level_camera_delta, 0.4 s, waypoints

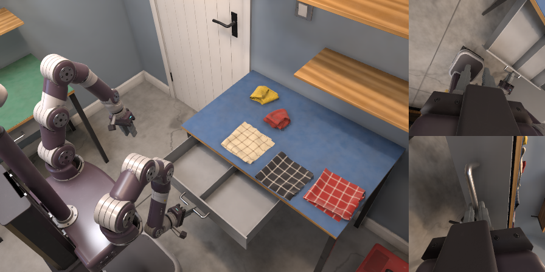R -182 1392 755, 65 43 63, 30 -90 31, 12. L -440 1138 1011, 14 99 -3, 93 -14 -34, 30. Base. Camera 2066, -7 76 65, 100 9 0

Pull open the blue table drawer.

R491501493500499501488 L500500500 B500500500
